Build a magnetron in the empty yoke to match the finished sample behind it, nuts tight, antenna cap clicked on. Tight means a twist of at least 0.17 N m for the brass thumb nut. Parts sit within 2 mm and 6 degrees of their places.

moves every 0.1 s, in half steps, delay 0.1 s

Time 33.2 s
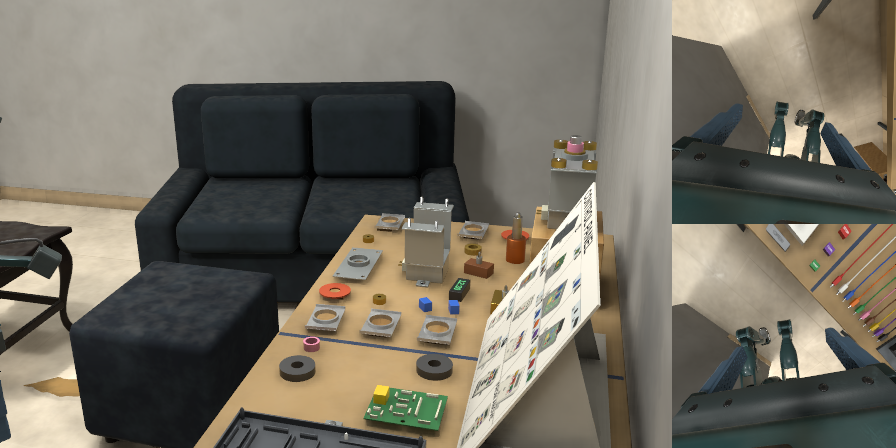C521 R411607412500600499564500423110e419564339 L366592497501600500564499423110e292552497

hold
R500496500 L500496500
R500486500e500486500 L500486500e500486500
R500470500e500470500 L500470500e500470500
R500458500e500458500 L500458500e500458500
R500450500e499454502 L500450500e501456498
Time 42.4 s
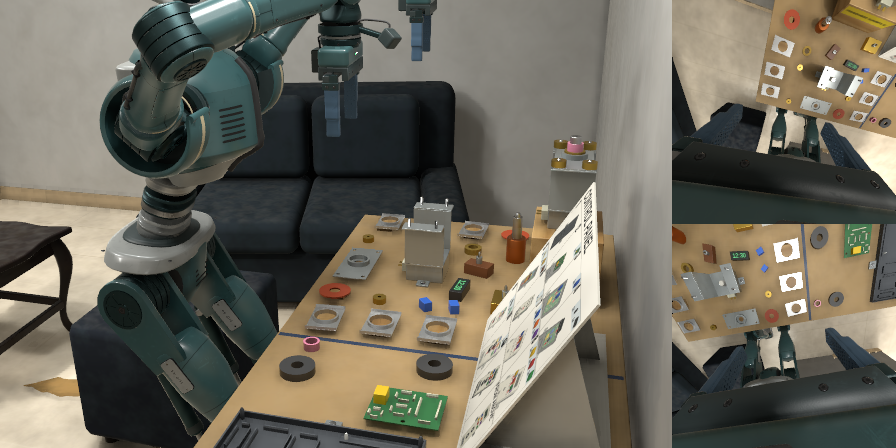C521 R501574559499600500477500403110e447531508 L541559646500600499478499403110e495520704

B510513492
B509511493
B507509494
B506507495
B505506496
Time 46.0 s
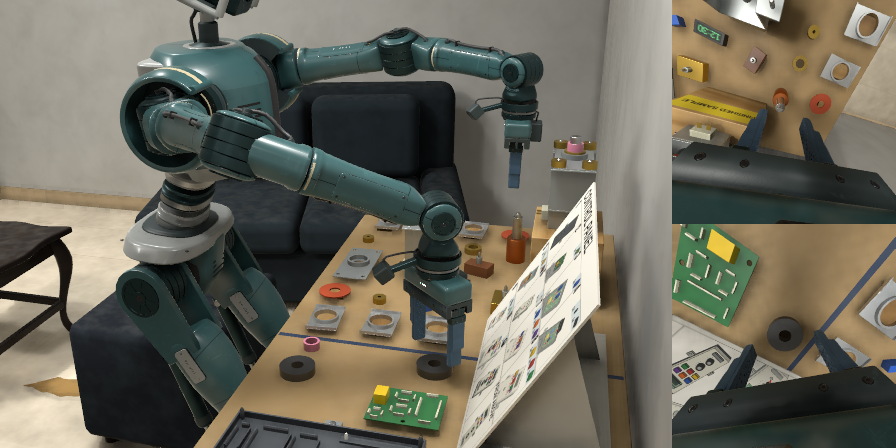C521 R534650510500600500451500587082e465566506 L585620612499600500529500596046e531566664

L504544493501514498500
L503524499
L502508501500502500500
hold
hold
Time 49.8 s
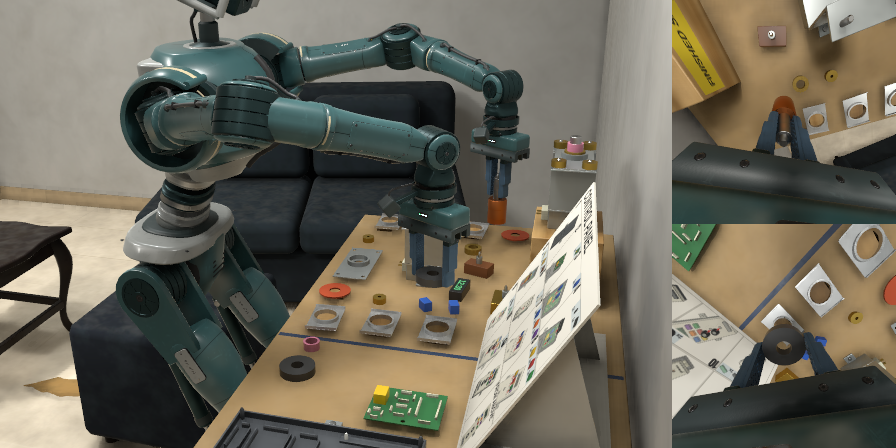C521 R535631542500600500428500570054e471554513 L576624624501600500422501563018e533558686

R506462594500476500500e533480534 L476476530499406502500
R506462594500476500500e537476541 L476476530499406502500
R506464594500474500500 L476478530502406501500
R504466594500474500500 L476478530502406501500e487468529
R505468592500476500500 L476478530500406500500e484466531
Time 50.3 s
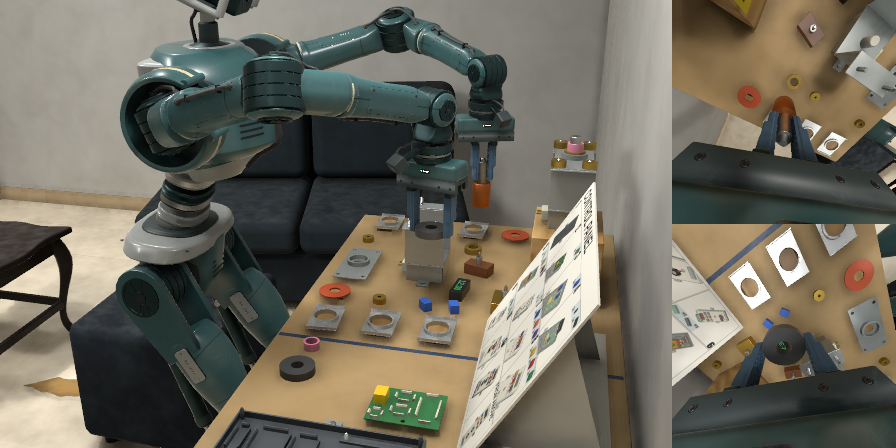C521 R537621567500600500414500551054e480548524 L570619632500600500402500481018e530551695

R504472587502478501500 L476476530500406500500e484468531
R506480581502480501500 L476478530500406500500e484474531
R506490575500480500500 L476478528500406500500e482474530
R502504566500482500500 L476478530500406500500e479470527
R502514553501486498500 L476476530500406500500e477468526
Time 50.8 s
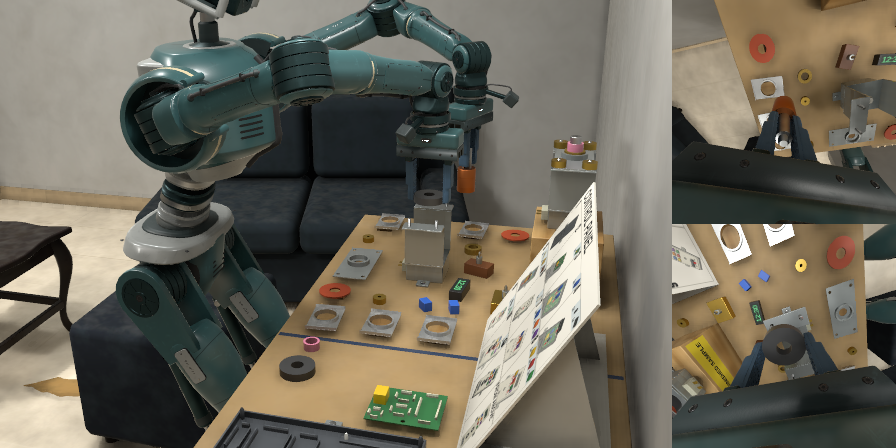C521 R538616589499600499406500534054e489547536 L564613640501600500451500413018e525543704

R503526539501490498500 L476478530499406502500e480478531
R502532526500494500500 L476478528500406500500e485492535
R502534515 L476478530502406501500e481490534
R501530504 L476478530500408500500e481492534
R498518499 L474478530500406500500e480496536
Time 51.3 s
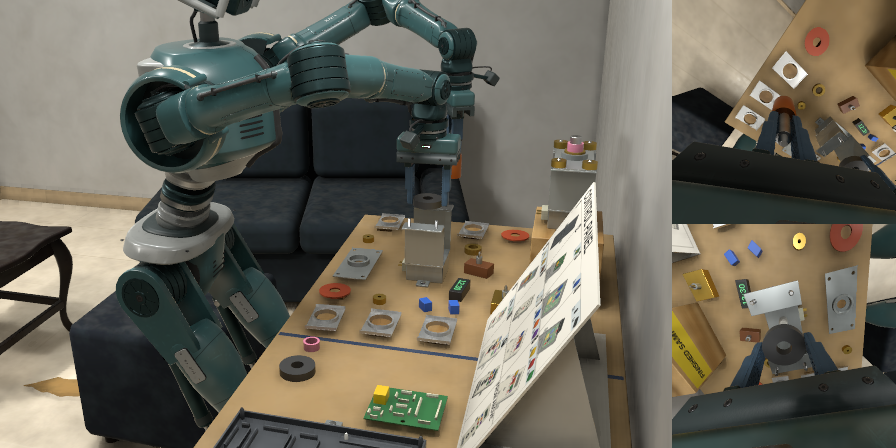C521 R539623597500600499404500527054e493550541 L557607648500600500534500406018e520539713

L476478528500406500500e479492533
L478478529500410500500e482498532
L479480527500416500500e484502531
L483486520500436500500e485498522
L489488513500458500500
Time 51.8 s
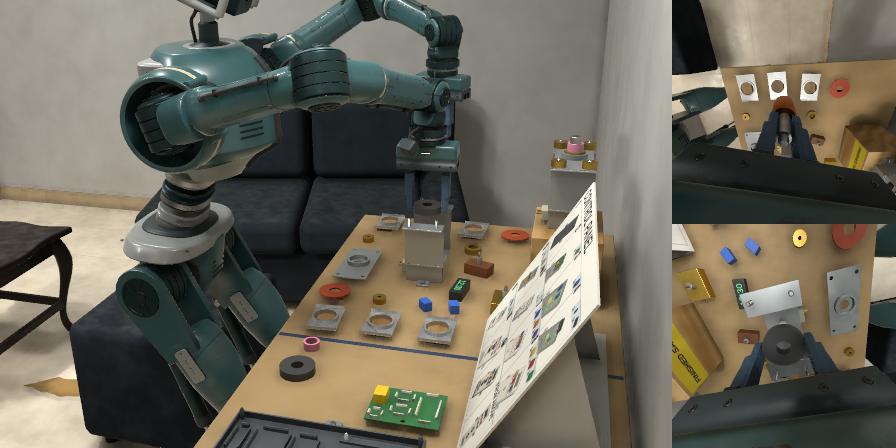C521 R539625596500600500404500527054e493551541 L551602655500600500592500460018e515538721

L494494506502478501500
hold
hold
hold
R503506499 L500498500
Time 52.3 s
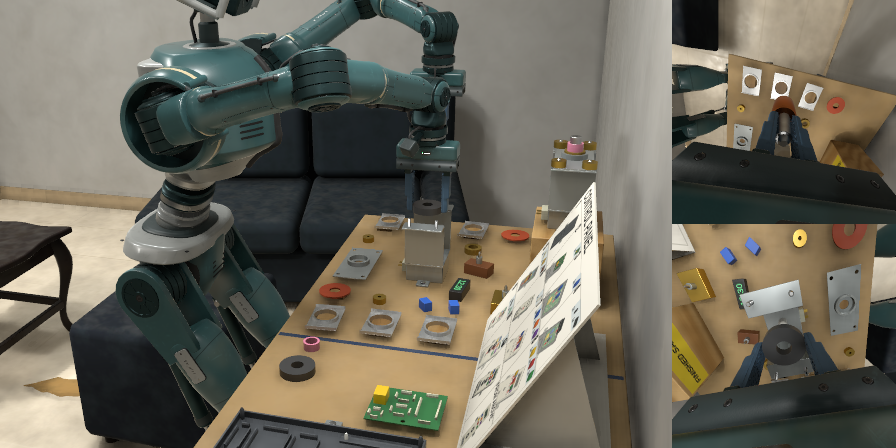C521 R539625596500600500404500527054e493551541 L550602657500600501596500473018e514537721

R503516499
R503522499
R500526500
R500538500
R500550500
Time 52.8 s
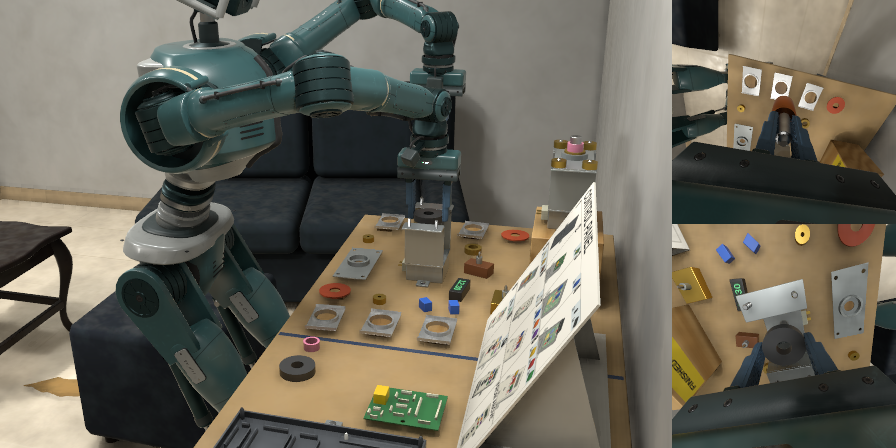C521 R539632596500600500404500527054e494554541 L550602657500600501596500473018e514537721

R500558500
R500558500
R500552500
R500544500
R500532500
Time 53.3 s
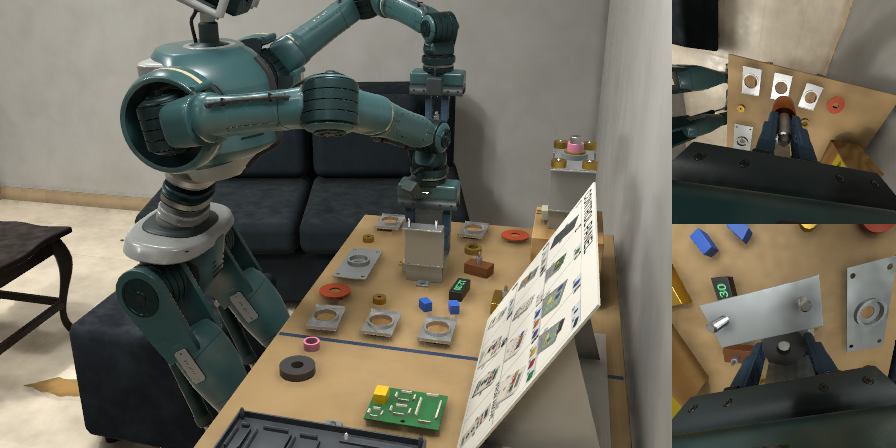C521 R539646596500600500404500527054e496562542 L550602657500600501596500473018e514537721

R500518500
R500506500
hold
R500502500500498500500
hold
hold
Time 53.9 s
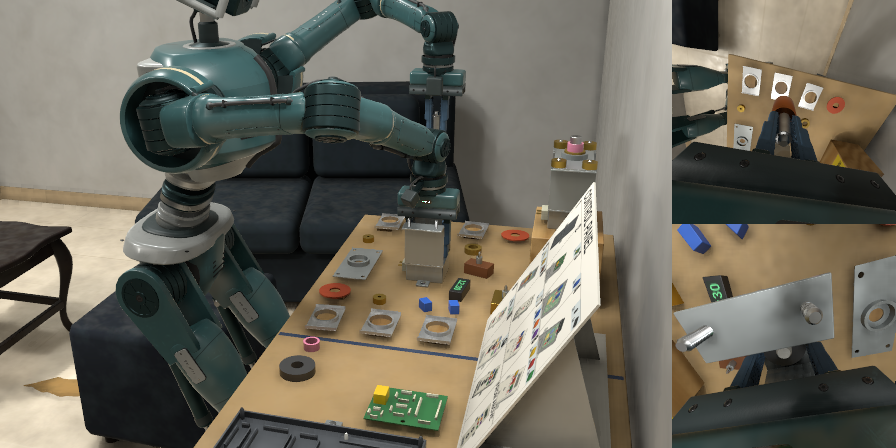C521 R539648596500600500404500527054e497563542 L550602657500600501596500473018e514538721

R500500500
hold
hold
hold
R500500500500500500513
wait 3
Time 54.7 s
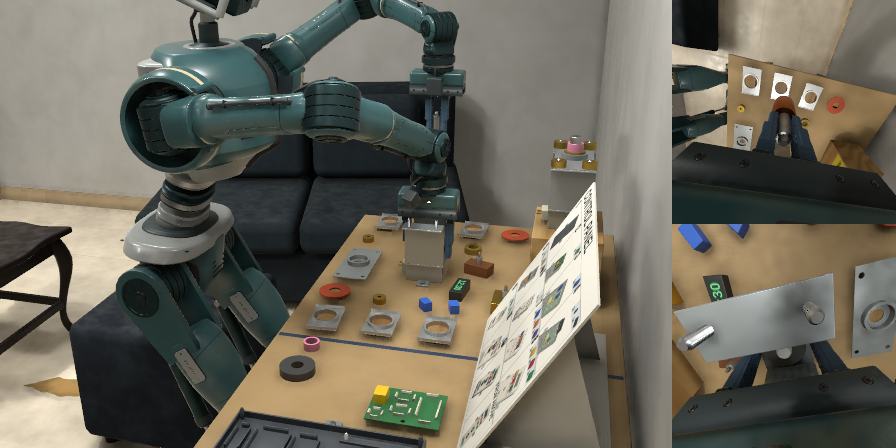C521 R539648596500600500404500527067e497563542 L550602657500600501596500473018e514538721

R500498500
R500484500
R498464499
R498432499
R498404499
R498388499
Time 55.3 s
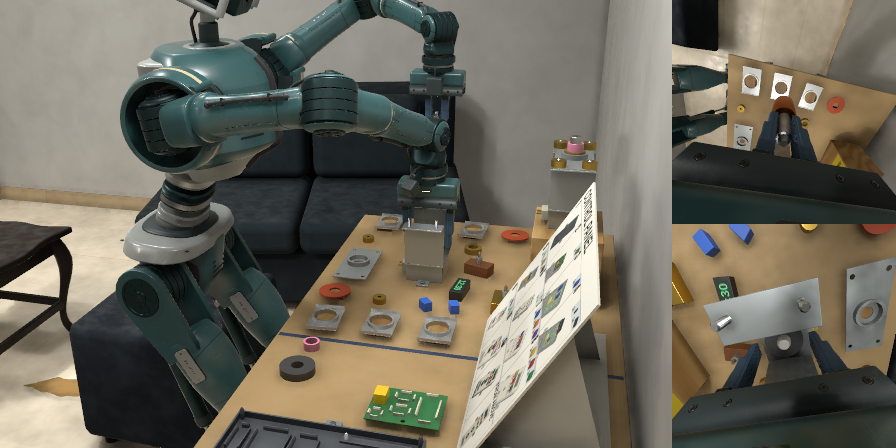C521 R539638596500600500404500527067e494556541 L550602657500600501596500473018e514537721

R494390498500500500503
R476412490500494500500
R450444478499488502504
R422480463499482502500e453476443
R400508452500476500504e442486430
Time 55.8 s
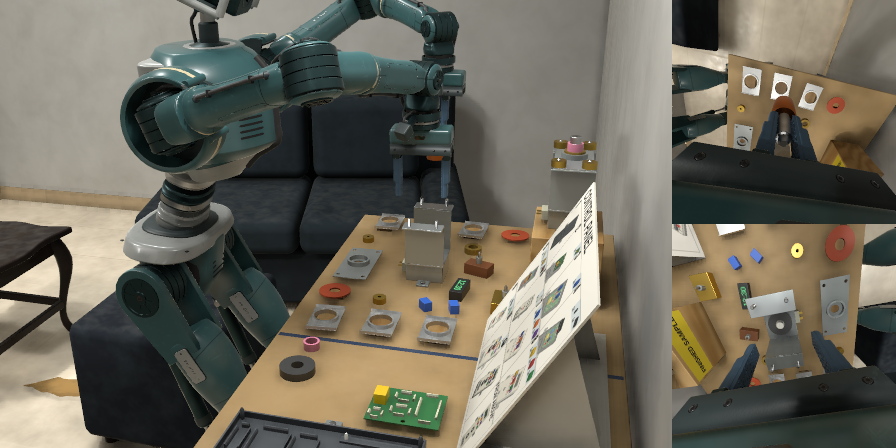C521 R532616593500600500402500521074e486546532 L550602657500600501596500473018e514538721

R392530449500474500500
R396542451499474502500
R405552456499476502500
R416558461499478502504
R430564468499484502500
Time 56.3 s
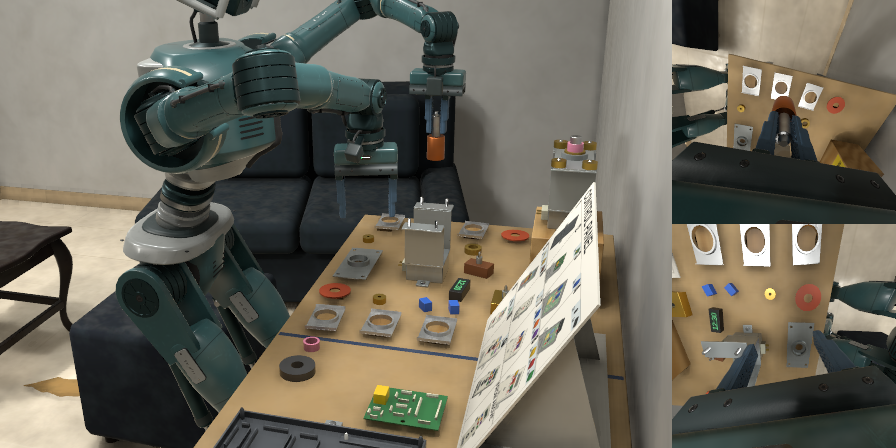C521 R505625580501600500400501498082e471550515 L550602657500600501596500473018e514538721

R445568474499488502500e481530475
R462572482499490502500e493532483
R476572488500494500500e504534493
R489564495500498500500
R496550499
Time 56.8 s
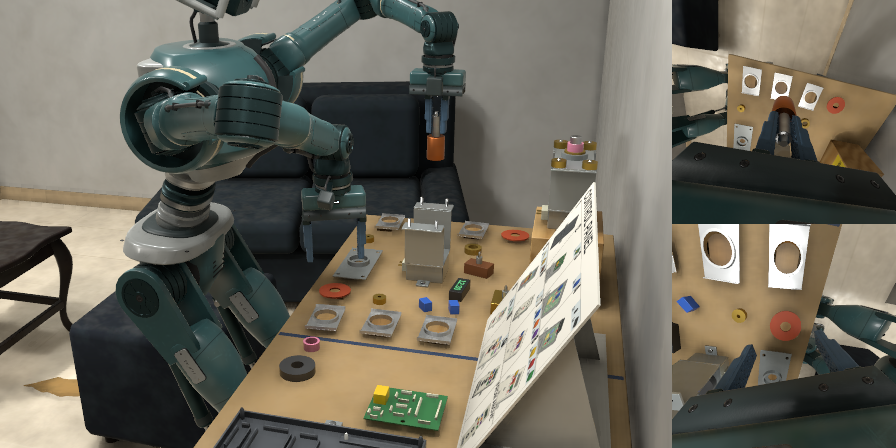C521 R494642575500600500401500489082e469557511 L550602657500600501596500473018e514538721

R500530500
R500510500
hold
hold
hold
R499518502
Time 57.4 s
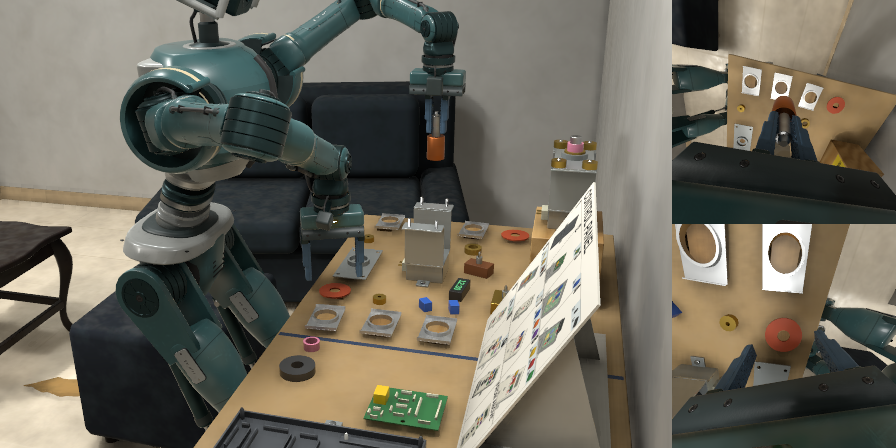C521 R494649575500600500401500489082e471561511 L550602657500600501596500473018e514537721

R499534502500500500490
R499540502
R499534502
R499520502
R500508500
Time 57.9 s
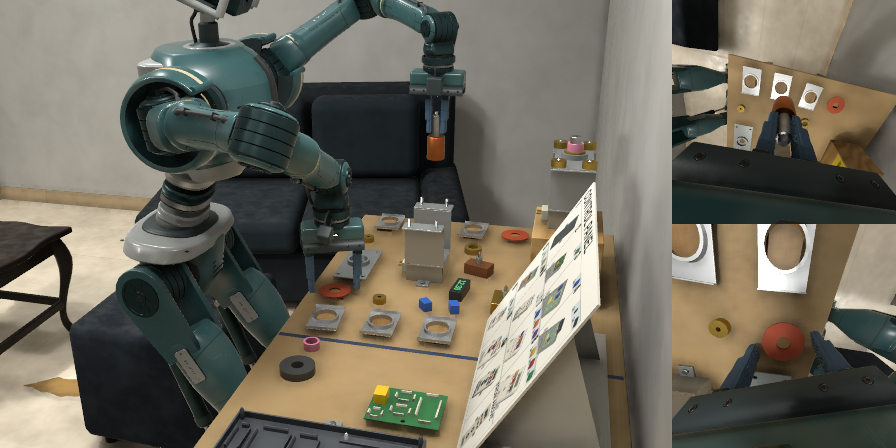C521 R494657576500600500401500489072e474566513 L550602657500600501596500473018e514537721

hold
hold
R500498500500500500460
R500498500500500500460
R500500500500500500460
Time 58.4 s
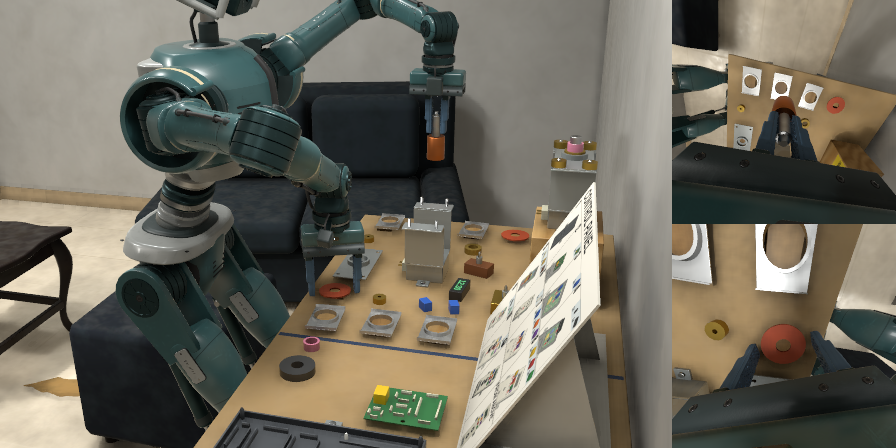C521 R494657576500600500401500489070e474566513 L550602657500600501596500473018e514537721

R500500500500500500460
R500500500500500500490
R500500500500500500490
R500500500500500500490
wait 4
R498478499
R498452499
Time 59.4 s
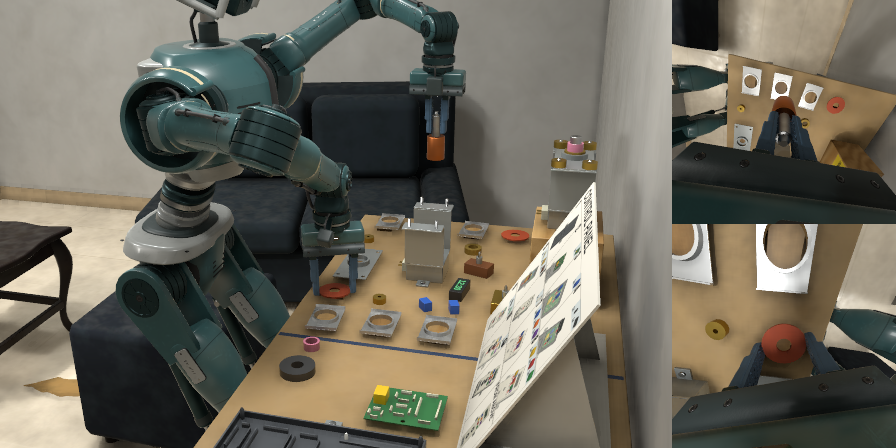C521 R494655576500600500401500489057e473566512 L550602657500600501596500473018e514538721

R502418501e477448493
R505394504e474436496
R526384512500506500500e485438508
R549390524500512500500e504442522
R577412537500520500500e532452544
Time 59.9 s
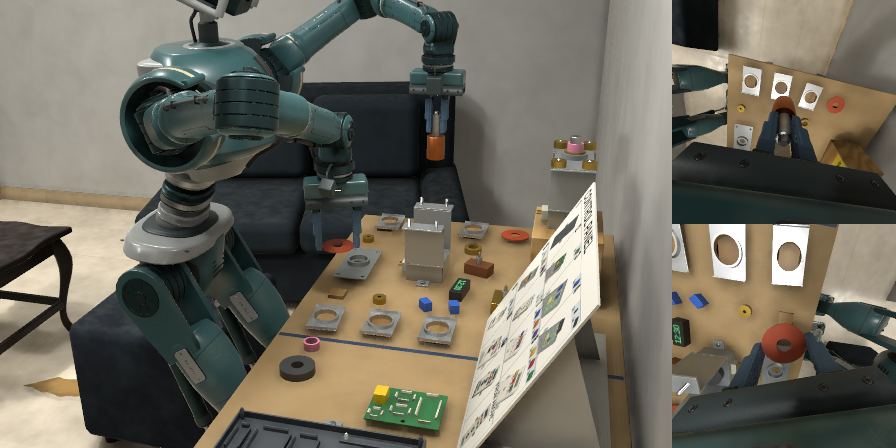C521 R499629578500600500400500493057e469551513 L550602657500600501596500473018e514538721

R598434548502524501500
R610458551502526501500
R612474550500528500500
R605486547501526498500
R595498544501524498500
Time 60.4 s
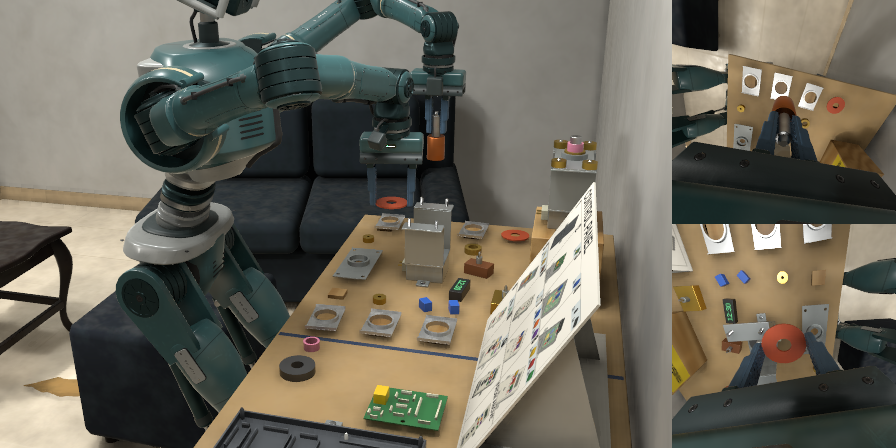C521 R524618589499600500401499515057e482547527 L550602657500600501596500473018e514537721

R577516535501520498500
R557530524501514498500
R532540512e521516527
R511540504e511514512
R500526500
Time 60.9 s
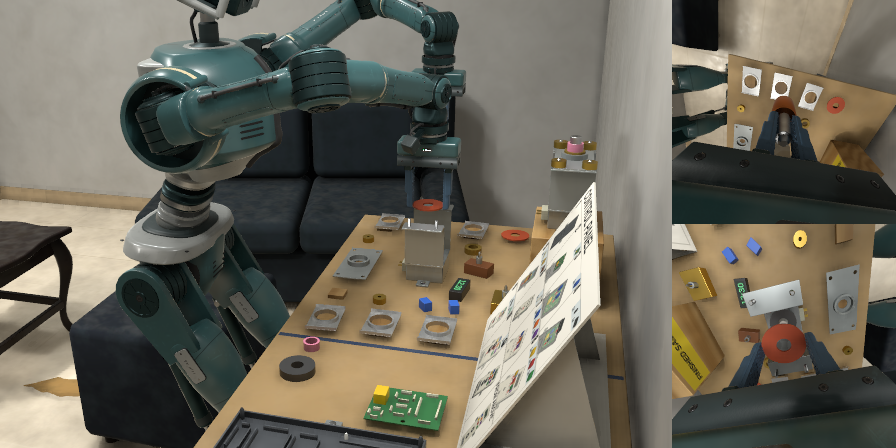C521 R539625596500600500404500527057e493551541 L550602657500600501596500473018e514538721

hold
hold
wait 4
R501508498
R501518498
R500526500
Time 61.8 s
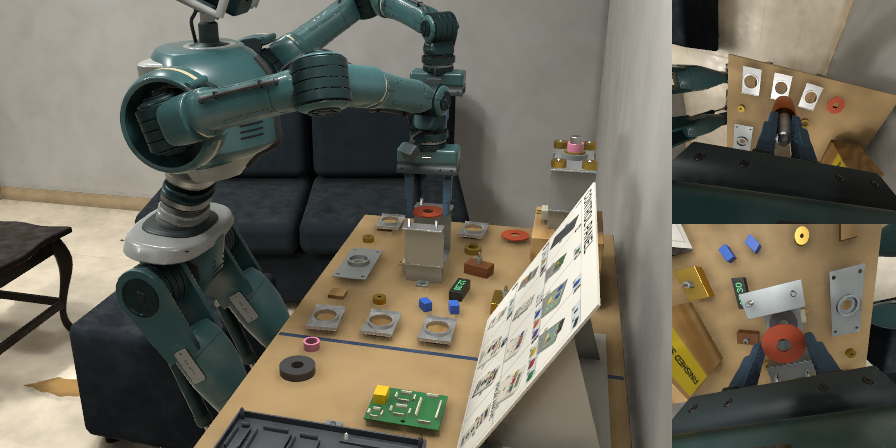C521 R539627596500600500404500527057e493552540 L550602657500600501596500473018e514538721

R502530501
R502544501
R500556500
R500556500
R498550499
